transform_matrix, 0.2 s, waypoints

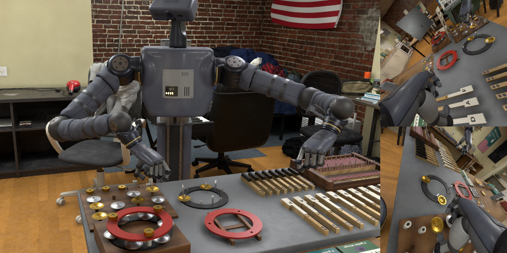R 452 -101 56, 1 0 -100, 39 92 1, 33, tips 15 14 109, 15 79 110, 6 43 74, -10 40 66, -21 39 59. L 559 385 132, 0 0 -100, -50 87 0, 31, tips 16 -15 107, 16 -79 108, 6 -44 74, -9 -40 66, -21 -39 59. Base. Camera 1655 -98 584, -96 9 -27, 9 100 3
right matrix: -0.921 0.389 0.013 0.452 0.389 0.921 0.005 -0.101 -0.010 0.009 -1.000 0.056; gripper: 0.033; thumb: 0.015 0.014 0.109; index: 0.015 0.079 0.110; middle: 0.006 0.043 0.074; ring: -0.010 0.040 0.066; little: -0.021 0.039 0.059
left matrix: -0.867 -0.498 0.003 0.559 -0.498 0.867 -0.003 0.385 -0.001 -0.004 -1.000 0.132; gripper: 0.031; thumb: 0.016 -0.015 0.107; index: 0.016 -0.079 0.108; middle: 0.006 -0.044 0.074; ring: -0.009 -0.040 0.066; little: -0.021 -0.039 0.059
base: 0.000 0.000 0.000

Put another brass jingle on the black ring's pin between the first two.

right matrix: -0.921 0.389 0.013 0.453 0.389 0.921 0.005 -0.100 -0.010 0.009 -1.000 0.054; thumb: 0.015 0.013 0.109; index: 0.015 0.079 0.109; middle: 0.006 0.044 0.074; ring: -0.010 0.040 0.065
left index: 0.015 -0.079 0.108; middle: 0.006 -0.043 0.073; little: -0.021 -0.039 0.060
